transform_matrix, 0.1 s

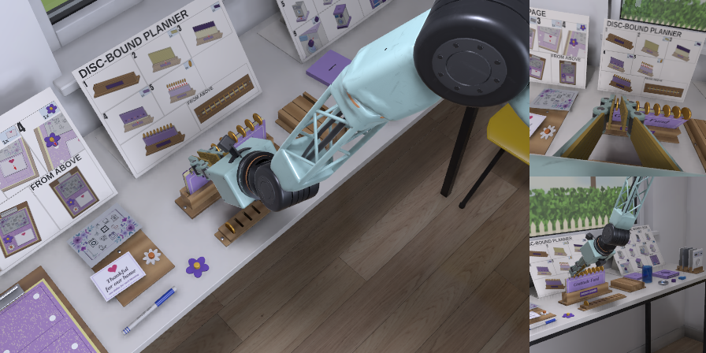R 1098 281 153, 82 -2 -57, -2 -100 0, 13. Camera 374 698 1186, 46 -37 -80, -69 -72 -6
matrix: 0.567 -0.023 0.824 1.098 -0.014 -1.000 -0.019 0.281 0.824 -0.001 -0.567 0.153; gripper: 0.013

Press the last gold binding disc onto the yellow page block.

matrix: 0.572 -0.028 0.820 1.064 -0.018 -1.000 -0.022 0.287 0.820 -0.003 -0.572 0.143
